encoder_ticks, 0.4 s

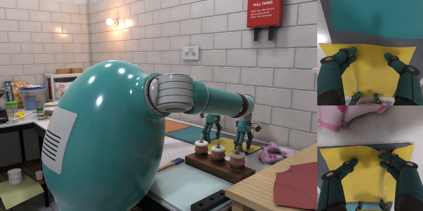R joints 94 21 -58 35 70 -84 -151, 655 -92 781, 2 2 -100, -100 -4 -2, 53, tips 0 -38 145, 12 32 146, -12 31 146. L joints 99 24 -75 36 -94 80 34, 654 102 788, 0 0 -100, 100 3 0, 66, tips 0 43 146, 12 -39 147, -12 -41 147. Torso joints 427. Base. Camera -474 -826 1246, 62 76 -19, 77 -63 -2
3117,2292,1391,2446,2844,1094,328,53,0,-38,145,12,32,146,-12,31,146,3172,2327,1198,2455,977,2963,2433,66,0,43,146,12,-39,147,-12,-41,147,427,0,0,2048

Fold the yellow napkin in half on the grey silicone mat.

3113,2293,1391,2450,2844,1094,329,71,0,-40,145,12,50,146,-12,47,146,3172,2328,1198,2457,977,2963,2435,85,0,51,146,12,-50,146,-12,-50,147,426,0,0,2048
